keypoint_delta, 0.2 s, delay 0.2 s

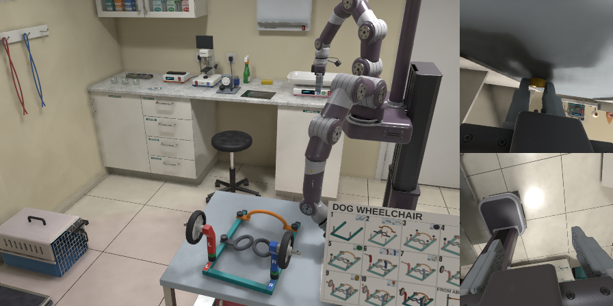R 461 563 1919, 0 100 0, 30 0 95, 94. L 417 878 992, 68 60 -42, 53 -1 85, 21. Base. Camera 898, -1 44 90, 100 2 0

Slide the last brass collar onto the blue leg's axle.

R500500500 L504463501488508492510509527 B500500500
